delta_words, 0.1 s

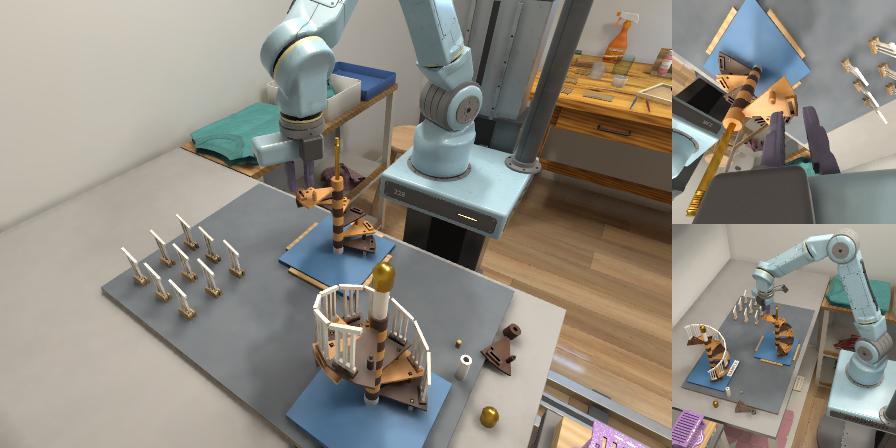R -55 348 540, -1 100 0, -91 -1 -42, 19. Base. Camera 566, -1 64 77, 100 1 0

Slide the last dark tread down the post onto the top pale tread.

R right 26 up 20 near 14 tipaway 1 ccw 2 tipleft 1
